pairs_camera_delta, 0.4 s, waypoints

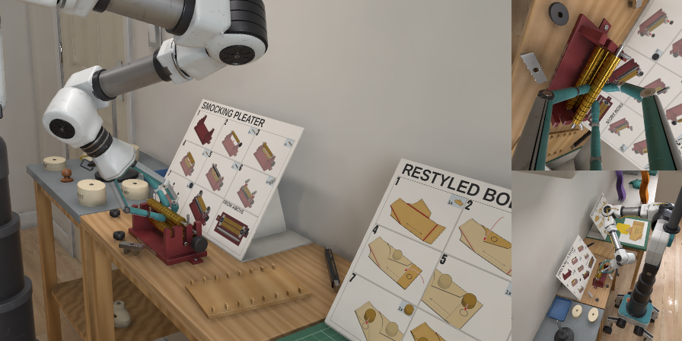R -190 81 1203, 53 63 57, 63 -74 23, 26, tips 0 -19 203, 18 7 199, -18 7 199. Camera 500, 3 -96 -28

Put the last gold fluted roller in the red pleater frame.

position x=-2 y=+19 z=+6 rotation rx=-0.2 ry=-0.2 rz=+0.0 grip=-15 thumb thumb_x=+0 thumb_y=+16 thumb_z=-4 index index_x=+2 index_y=-8 index_z=-1 middle middle_x=-1 middle_y=-9 middle_z=-1
